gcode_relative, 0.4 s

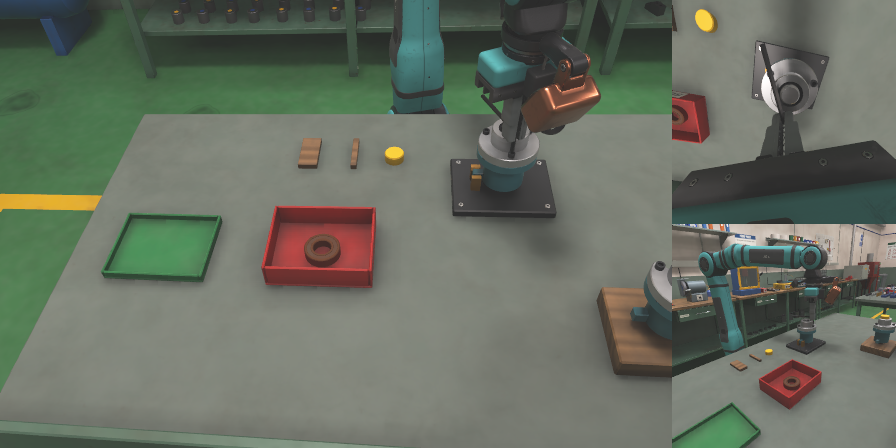R 507 150 144, 1 0 -100, -47 88 0, 4. Camera 1178 55 662, -67 -16 -73, -16 98 -7

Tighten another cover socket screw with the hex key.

G91 G1 X3.1 Y-2.3 Z-0.2 A-0.1 B-0.1 C46.0 S0.4
